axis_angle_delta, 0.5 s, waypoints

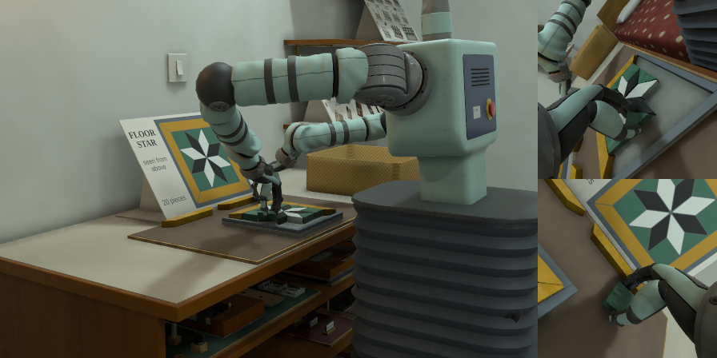R 576 -170 30, -1 0 -100, 99 15 -1, 50, tips 12 8 105, 20 71 105, 6 71 105. L 420 58 51, -1 0 -100, 2 100 0, 21, tips 12 -21 105, 20 -54 105, 5 -56 105. Base. Camera -441 1390 423, 54 -83 -18, -84 -54 0

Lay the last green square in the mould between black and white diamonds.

right position: 0.0 -0.1 0.0; gripper: 4.1; thumb: 0.0 0.4 0.0; index: 0.0 -0.5 0.0; middle: 0.0 -0.5 0.0
left position: 0.0 0.0 0.0; gripper: 2.2; thumb: 0.0 0.1 0.0; index: 0.0 -0.1 0.0; middle: 0.0 -0.1 0.0
base: 0.0 0.0 0.0
